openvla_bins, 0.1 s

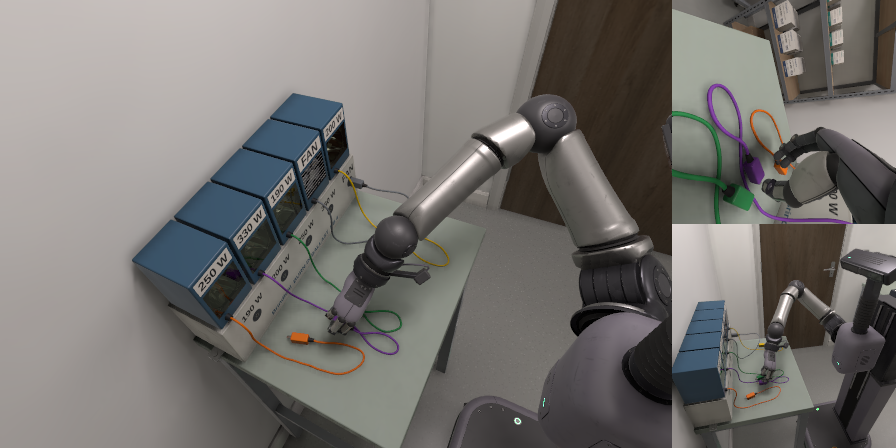R 11 173 745, -30 42 86, -46 72 -52, 24, tips 12 21 105, 20 58 105, 5 58 105, -8 34 55. Base. Camera 1579, -13 -63 -77

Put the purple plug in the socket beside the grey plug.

128 128 128 128 128 128 78 128 128 128 128 128 128 128 128 128 128 128 128 128 128 128
